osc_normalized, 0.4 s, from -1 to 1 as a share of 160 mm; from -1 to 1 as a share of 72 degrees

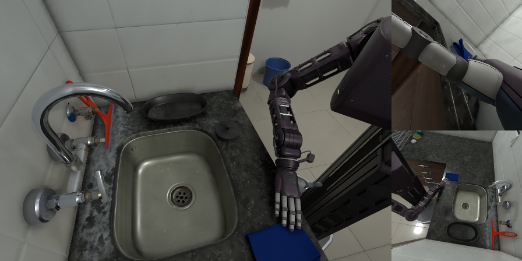R 113 322 808, -15 36 -92, -36 85 39, 81, tips 102 1 26, 22 120 83, 3 127 87, -14 120 84, -31 103 73. Camera 224 648 1395, 36 -56 -75, -84 -54 0

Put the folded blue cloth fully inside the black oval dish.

[0.085, -0.102, -0.004, 0.000, 0.000, 0.000, -1.00, 0.000, 0.000, 0.000, 0.000, 0.000, 0.000, 0.000, 0.000, 0.000, 0.000, 0.000, 0.000, 0.000, 0.000, 0.000]
